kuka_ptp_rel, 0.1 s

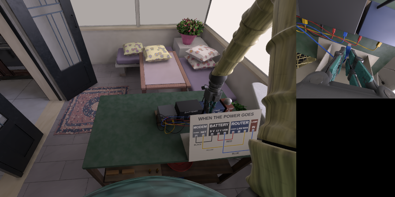R joints 133 21 -18 108 -10 -31 -15, 597 -509 191, -17 1 -98, -5 -100 0, 12. Torso joints 761. Base. Head -12 45. Camera 130 -18 851, 69 -15 -71, -21 -98 0

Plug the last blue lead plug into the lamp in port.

PTP_REL {A1 0.04, A2 1.05, A3 -0.66, A4 -0.93, A5 -0.43, A6 -0.54, A7 -0.84}
GRIP(6.8)
